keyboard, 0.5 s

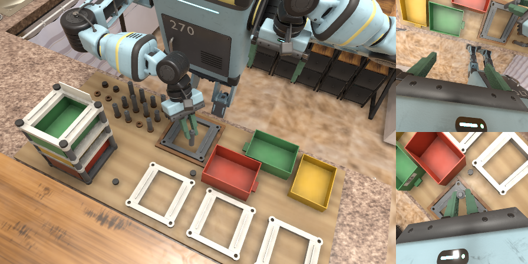R 13 708 470, 25 89 -39, -84 0 -54, 17. L 222 517 554, 0 100 0, -90 0 44, 110. Base. Camera 845, 4 83 56, 100 -5 0

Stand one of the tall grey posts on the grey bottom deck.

R> d30 f28 s18 q2 x17
